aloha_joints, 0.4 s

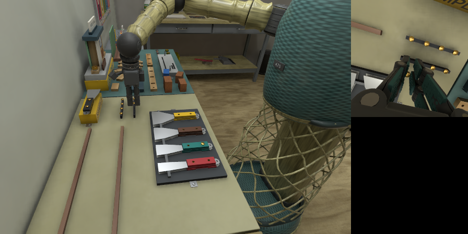R joints 98 37 73 99 94 77 -115, 765 -111 73, 1 0 -100, -7 -100 0, 12. Torso joints 661. Base. Camera 778 635 523, -21 -78 -59, -97 23 4
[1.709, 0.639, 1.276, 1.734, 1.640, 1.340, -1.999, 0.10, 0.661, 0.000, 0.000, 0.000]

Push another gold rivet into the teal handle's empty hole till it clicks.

[1.708, 0.514, 1.299, 1.819, 1.634, 1.344, -1.790, 0.06, 0.660, 0.000, 0.000, 0.000]
